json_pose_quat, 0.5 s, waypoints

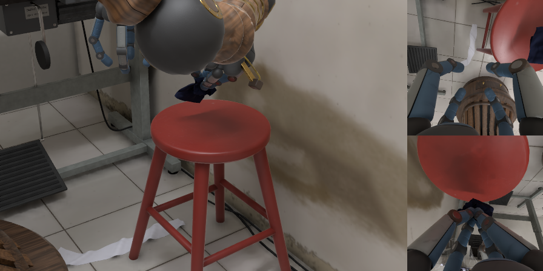R 701 23 571, 5 60 -80, -75 55 36, 7, tips 0 -12 182, 9 -1 183, -3 14 182, -11 3 183. L 599 212 583, 0 0 -100, 81 -58 0, 73, tips 0 46 179, 46 0 179, 0 -46 179, -46 0 179. Camera -4 -967 1078, 51 72 -47, 82 -57 1
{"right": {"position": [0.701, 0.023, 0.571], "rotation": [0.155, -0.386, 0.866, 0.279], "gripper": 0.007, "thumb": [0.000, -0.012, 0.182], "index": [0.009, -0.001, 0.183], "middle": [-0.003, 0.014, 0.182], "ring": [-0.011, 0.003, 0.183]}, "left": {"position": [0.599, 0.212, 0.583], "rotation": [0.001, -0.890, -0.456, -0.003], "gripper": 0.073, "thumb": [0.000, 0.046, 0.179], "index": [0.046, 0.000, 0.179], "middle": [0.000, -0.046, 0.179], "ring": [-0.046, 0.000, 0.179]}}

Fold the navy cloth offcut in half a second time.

{"right": {"position": [0.702, 0.027, 0.572], "rotation": [0.156, -0.386, 0.865, 0.280], "gripper": 0.000, "thumb": [0.000, 0.006, 0.172], "index": [-0.016, 0.000, 0.170], "middle": [0.000, -0.010, 0.169], "ring": [0.012, 0.000, 0.170]}, "left": {"middle": [0.000, -0.047, 0.179], "ring": [-0.047, 0.000, 0.179]}}
